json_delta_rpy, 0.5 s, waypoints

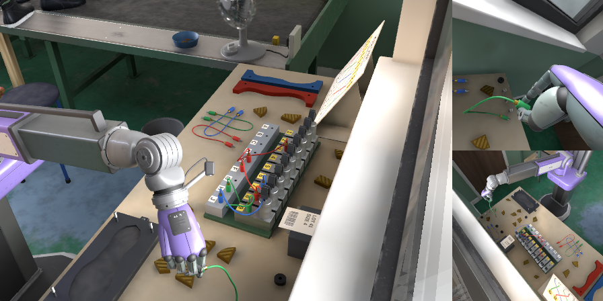R 835 -161 248, 2 3 -100, 68 -74 0, 0, tips 15 34 122, 17 57 121, 7 32 70, -8 28 64, -17 31 57. Base. Camera 1142 -647 962, -34 71 -61, 92 40 -4

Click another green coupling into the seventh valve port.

{"arm": {"position": {"x": 2.5, "y": 12.1, "z": 131.5}, "rotation": {"roll": -0.5, "pitch": -0.1, "yaw": 0.1}, "thumb": {"thumb_x": 3.6, "thumb_y": 17.9, "thumb_z": -7.0}, "index": {"index_x": 1.7, "index_y": -12.0, "index_z": -4.0}, "middle": {"middle_x": 0.0, "middle_y": 0.6, "middle_z": -0.4}, "ring": {"ring_x": -0.1, "ring_y": 0.2, "ring_z": -1.0}, "little": {"little_x": 0.4, "little_y": 0.1, "little_z": 0.6}}, "base": {"forward": 0.4, "left": -0.3, "turn_left": 0.0}}
